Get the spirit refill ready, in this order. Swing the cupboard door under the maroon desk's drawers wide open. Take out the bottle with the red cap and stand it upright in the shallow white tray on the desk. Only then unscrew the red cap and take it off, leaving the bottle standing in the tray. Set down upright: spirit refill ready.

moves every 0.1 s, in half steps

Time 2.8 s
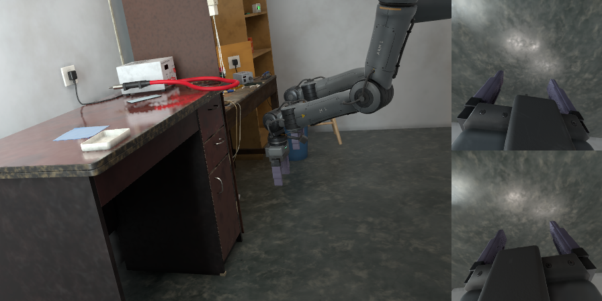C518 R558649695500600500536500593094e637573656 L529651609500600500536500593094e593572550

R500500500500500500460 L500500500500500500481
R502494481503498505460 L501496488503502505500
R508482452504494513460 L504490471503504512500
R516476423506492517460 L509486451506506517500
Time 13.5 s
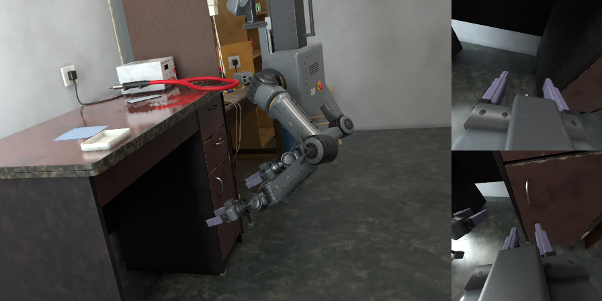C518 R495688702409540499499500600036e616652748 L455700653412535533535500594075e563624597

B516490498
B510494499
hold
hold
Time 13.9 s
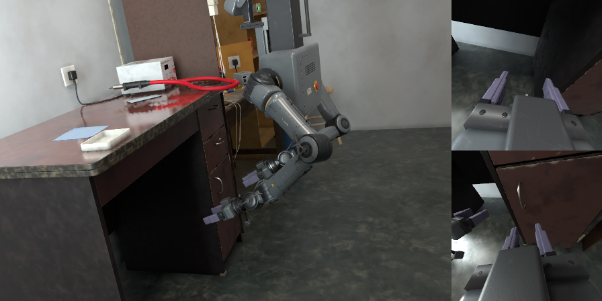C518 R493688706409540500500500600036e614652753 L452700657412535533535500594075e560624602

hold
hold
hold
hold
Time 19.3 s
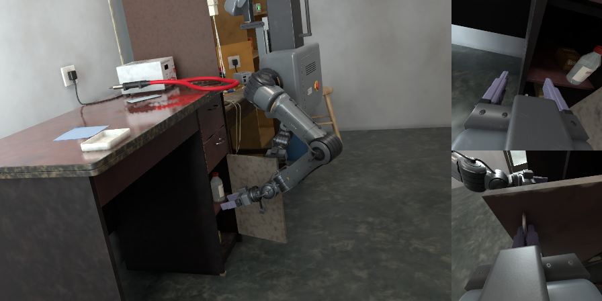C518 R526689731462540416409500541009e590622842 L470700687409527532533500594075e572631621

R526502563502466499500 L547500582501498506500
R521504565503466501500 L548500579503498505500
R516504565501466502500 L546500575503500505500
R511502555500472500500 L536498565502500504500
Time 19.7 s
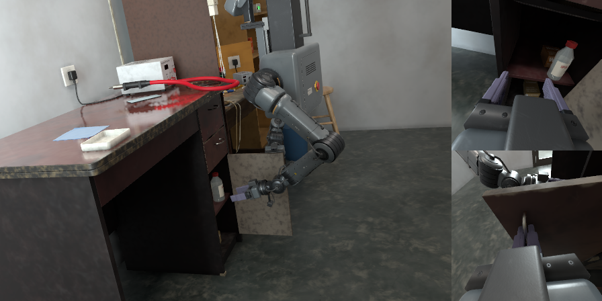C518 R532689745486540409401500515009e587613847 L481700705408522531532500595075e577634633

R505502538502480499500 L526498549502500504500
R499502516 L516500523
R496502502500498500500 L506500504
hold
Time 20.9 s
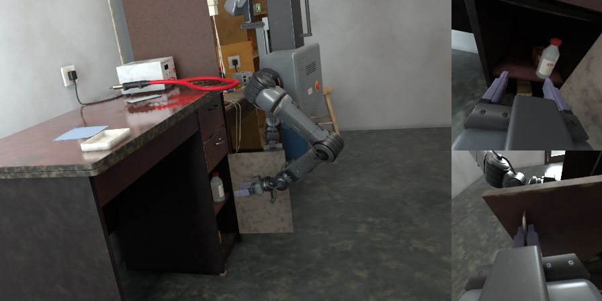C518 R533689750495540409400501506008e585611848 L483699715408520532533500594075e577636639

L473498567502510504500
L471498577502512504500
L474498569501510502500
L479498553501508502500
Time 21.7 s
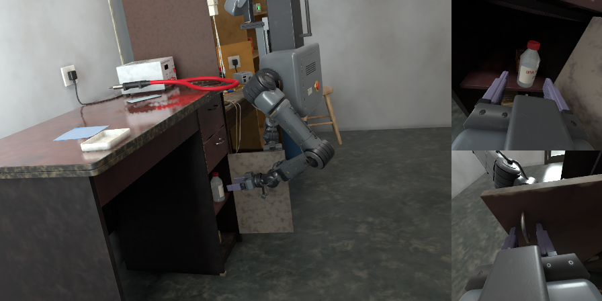C518 R533689750495540409400501506039e585611848 L477699733410517541541500591075e570645647

hold
hold
L499500498
hold
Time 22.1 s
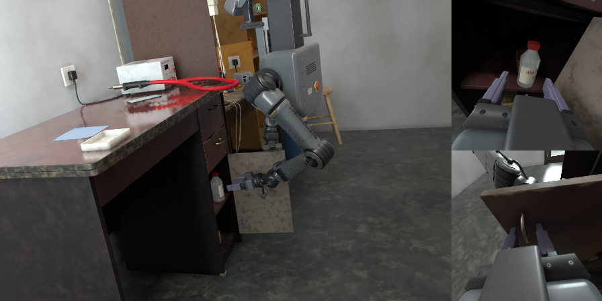C518 R532689750495540409400500506039e585611848 L476699733410517541541500591075e570645647

hold
hold
hold
hold
L476502514
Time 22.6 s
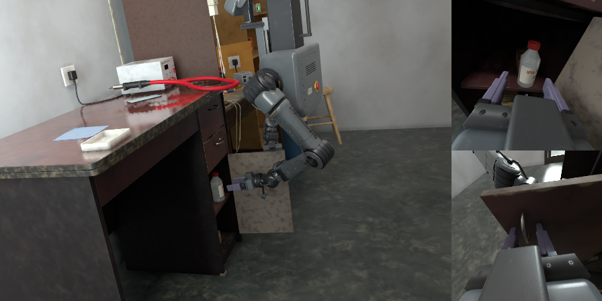C518 R532689750495540409400500506039e585611848 L476699733410517541541500591075e570645647

L450502529
L430500539
L422500541
L428500535
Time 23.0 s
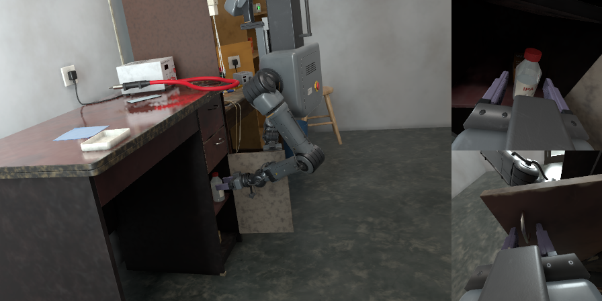C518 R532689750495541409400500506039e585611848 L460699741410517541541500591075e561651655

L443500525499500498493
L463502516
L478502509
hold
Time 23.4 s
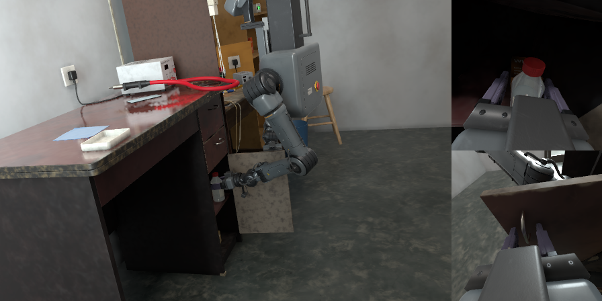C518 R533689750495540409400500506039e585611848 L453699745410518541541500591074e555655660

L498500501
L500500500501500502493
hold
L500500500500500500493
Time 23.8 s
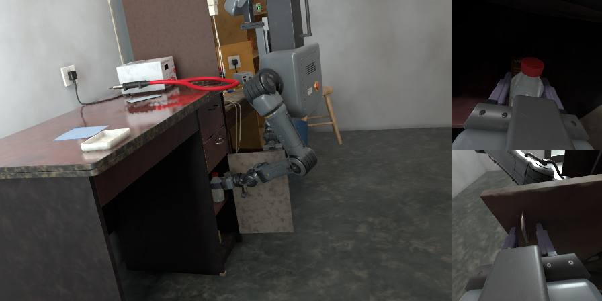C518 R533689750495540409400500506039e585611848 L453699745410517541541500591060e555655660

hold
L500500500
hold
L500500500500500500493
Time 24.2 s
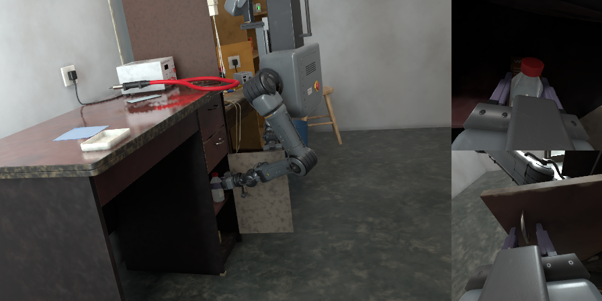C518 R532689750495540409400500506039e585611848 L453699745410517541541500591058e555655660

L500500500500500500504
hold
hold
L502500499
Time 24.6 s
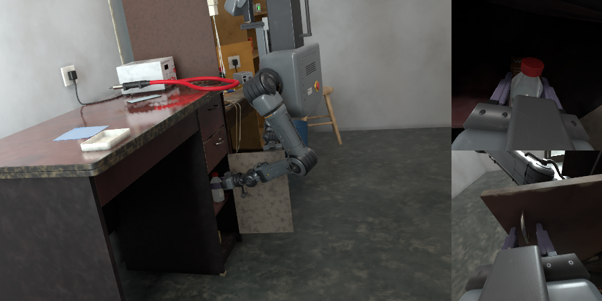C518 R532689750495540409400500506039e585611848 L453699745410517541541500591058e555655660

hold
hold
hold
hold
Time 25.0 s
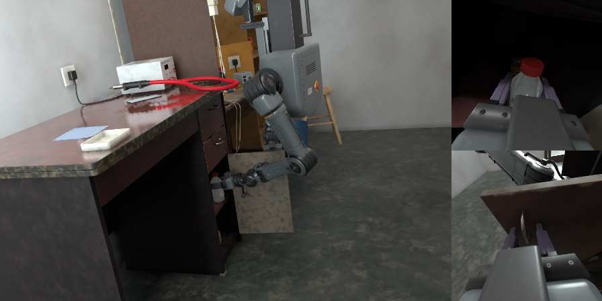C518 R532689750495540409400500506039e585611848 L453699745410517541541500591058e555655660

hold
R502500513501500502500 L505494496
R502498526503500501500 L509488491
R503496538 L522488480
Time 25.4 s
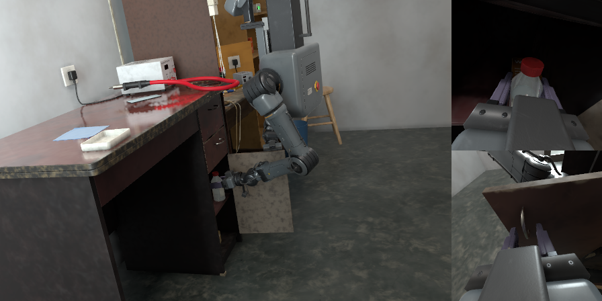C518 R533688754494541409400500506039e586610849 L454698743410518541541500591058e556654659

R506494548504500500500 L532492466
R514486551 L542494450500498500500
R525476550502498499500 L547494437
R534464541 L550496424500498500500
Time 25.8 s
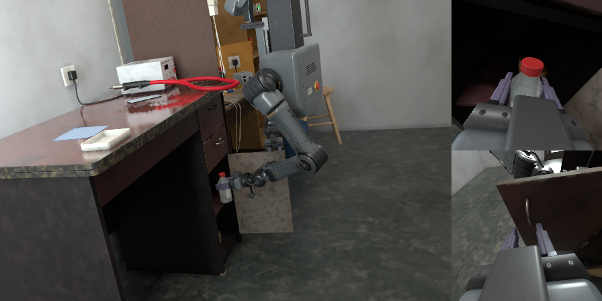C518 R536685764495543410400500506039e592603850 L462697733410518540541500591058e563649649

R540458532498498501500 L551496417500496500500
R542454526498496501500 L552498415
R544452525497496499500 L551500417501496502500
R544454525497498499500 L550502420499494503500
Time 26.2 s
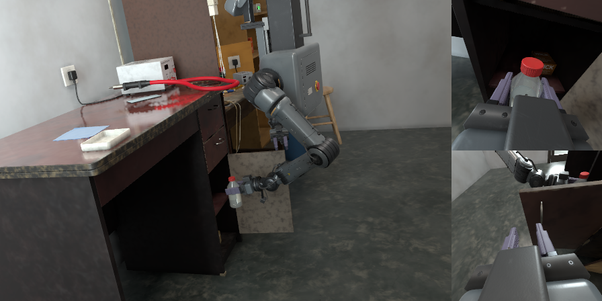C518 R546674771497542409400500504039e602592851 L475696712409518537538500593058e572640635

R544454525498498501500 L552504421498494501500
R541456524498496501500 L555504422500494500500
R536460523 L553504423501494502500
R528466517497498499500 L544504431
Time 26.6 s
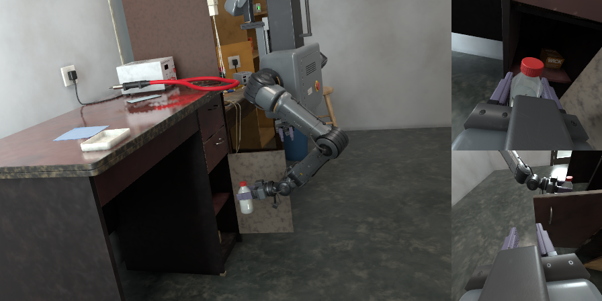C518 R554665776498542409400499502039e612583849 L486697697408518534534500594058e579629627

R524474513 L532504447500496500500
R512486507 L515502471
L504500494
hold
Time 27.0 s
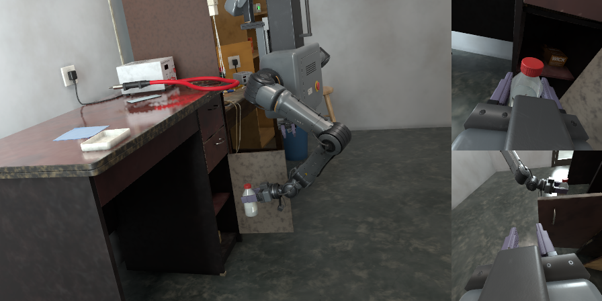C518 R558662778498541409400500502039e615579847 L491698689407518532533500595058e581625624

hold
hold
hold
hold
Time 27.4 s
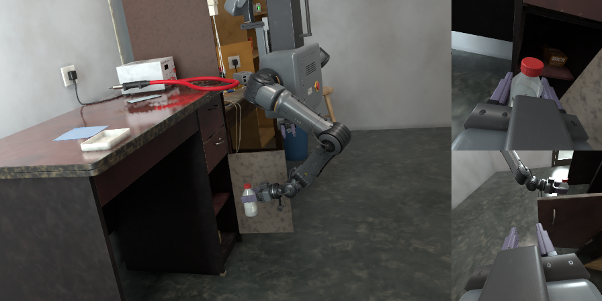C518 R557662778498541409400500502039e615579847 L491698690407518532533500595058e581625625

hold
R500500500
hold
hold
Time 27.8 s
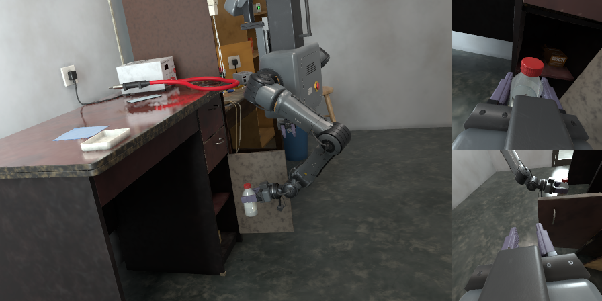C518 R557662778498541409400500502039e615579847 L490698690407518532533500595058e581625625

hold
L500498500
R500494500e498496501 L500492500e496496495
R500488500e498490501 L500486500e496488495
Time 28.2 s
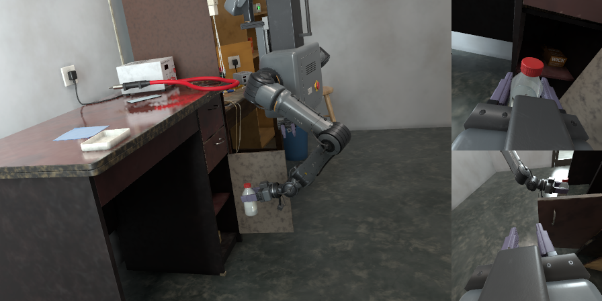C518 R558661778498541409400500502039e615579847 L491696690407518532533500595058e581624624

R498482501e498482501 L500482500e498482501
R498476501e498476501 L500476500e500476500
R500468500e498470501 L500468500e500468500
R500462500e500464500 L500462500e500462500
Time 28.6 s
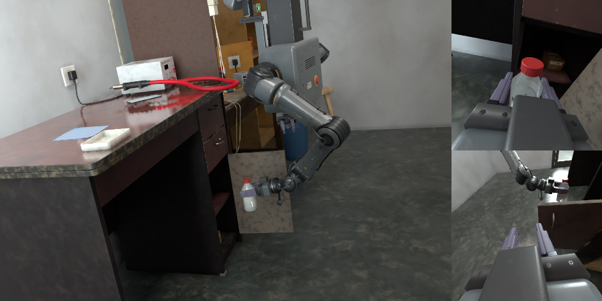C518 R557654778498541409400500502039e615574847 L491690690407518532533500595058e580619624

R500458500e500458500 L499458498e500458500
R502454499e502456499 L499452498e501456497
R500448500e505454497 L500448500e502452495
R500450500e502456499 L500452500e501454497
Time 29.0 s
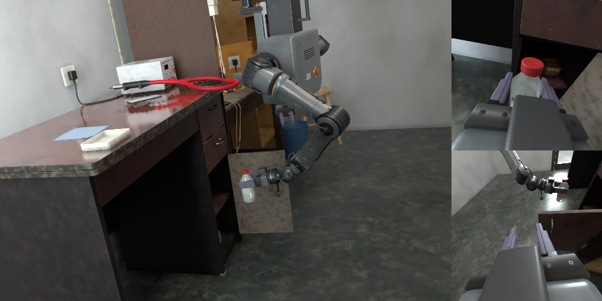C518 R557644778498541409400500502039e616564847 L491679690407518532533500595058e581609623

R500456500e498458501 L500456500e500456500
R500458500e498458501 L500456500e500456500
R500458500e498458501 L500456500e500456500
R500456500e498456501 L500454500e502456499
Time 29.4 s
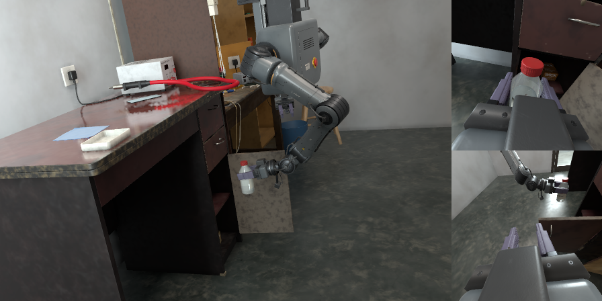C518 R557634778498541409400500502039e616554847 L491669690407518532533500595058e581599623

R500458500e498460501 L500458500e500460500
R502458499e500460500 L500460500e500460500
R498460501e498460501 L500462500e501460502
R500460500e498460501 L500458500e500458500
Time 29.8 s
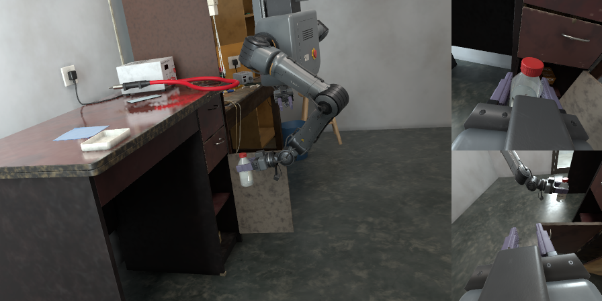C518 R557625778498541409400500502039e616544847 L491660690407518532533500595058e581590623

R500458500e500458500 L500456500e499456498
R500458500e498458501 L500458500e500458500
R500458500e498460501 L500458500e502458499
R500458500e500460500 L500458500e502458499
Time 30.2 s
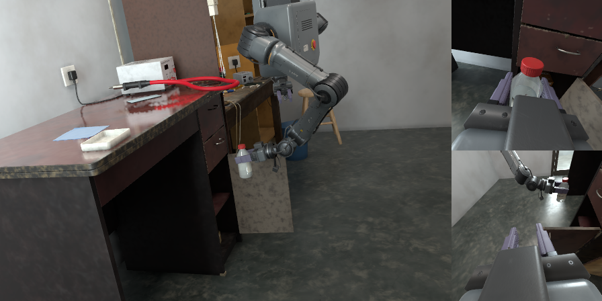C518 R557615778498541409400500502039e616535847 L491651690407518532533500595058e581580623

R500460500e498462501 L500460500e500460500
R499462498e498462501 L500462500e500460500
R499462498e498462501 L500460500e500460500
R500458500e500460500 L500458500e500458500
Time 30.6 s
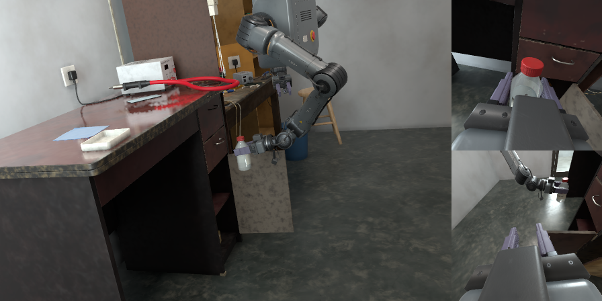C518 R557606778498541409400500502039e616526847 L491642690407518532533500595058e581571623

R500456500e500456500 L500456500e500456500
R500458500e498458501 L500458500e500458500
R500458500e498460501 L500458500e500458500
R500456500e500458500 L500456500e500458500
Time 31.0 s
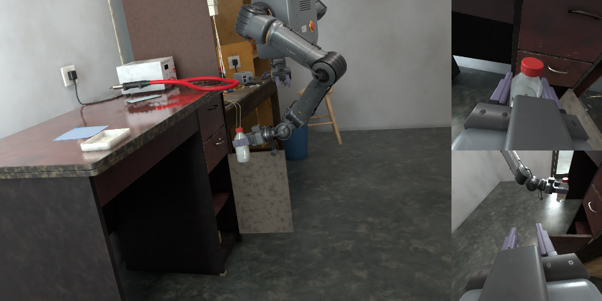C518 R557596778498541409400500502039e616516847 L491632690407518532533500595058e581562623

R500456500e500456500 L500456500e502456499
R500462500e498460501 L500460500e500460500
R500462500e498462501 L500460500e500460500
R500460500e498460501 L500460500e500460500
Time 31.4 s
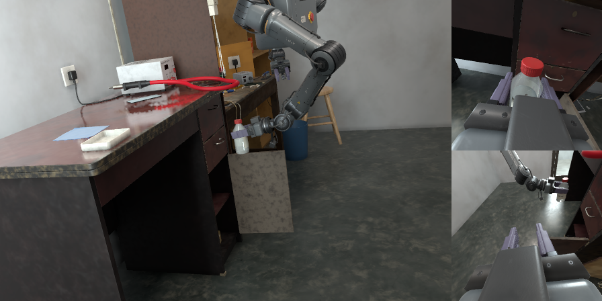C518 R557587778498541409400500502039e616507847 L491623690407518532533500595058e581552623

R500460500e498460501 L499460498e500460500
R500458500e500460500 L500458500e500460500
R500458500e500460500 L500458500e500458500
R500460500e498460501 L500458500e500458500
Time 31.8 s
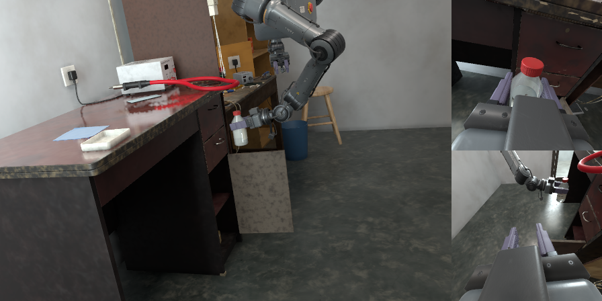C518 R557578778498541409400500502039e616498847 L491614690407518532533500595058e581543623

R500460500e498460501 L500458500e500458500
R500458500e500458500 L500458500e500458500
R500456500e500458500 L500456500e500458500
R500458500e498460501 L500458500e500458500
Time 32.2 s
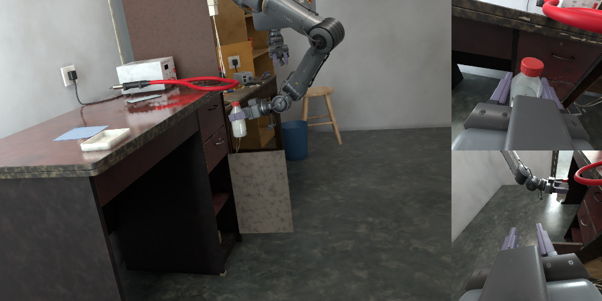C518 R557569778498541409400500502039e616488847 L491604690407518532533500595058e581534623

R500464500e496462502 L500464500e499462503
R500472500e493464504 L500470500e498466505
R500478500e495474503 L500476500e499474503
R500482500e498484501 L500484500e500482500
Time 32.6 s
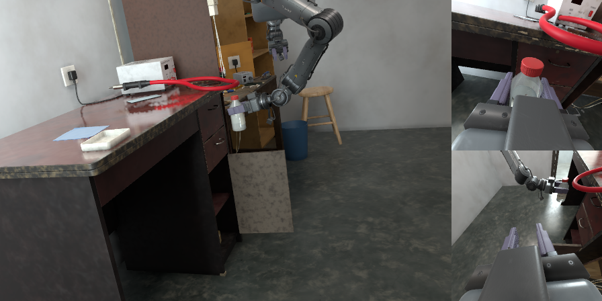C518 R557563778499541409400500502039e615481847 L491599690407518532533500595058e580526624

R500488500e500490500 L499490498e500490500
hold
hold
hold
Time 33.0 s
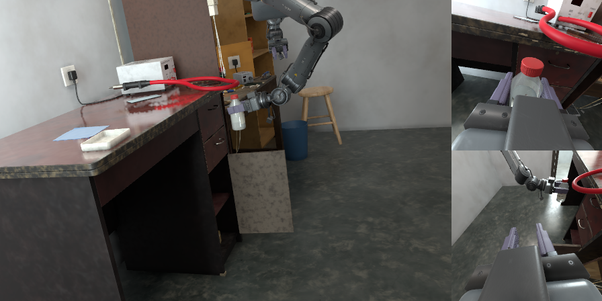C518 R557562778498541409400500502039e615480847 L491598690407518532533500595058e580525624

hold
B499501500
B498505500
L500498500 B497510500
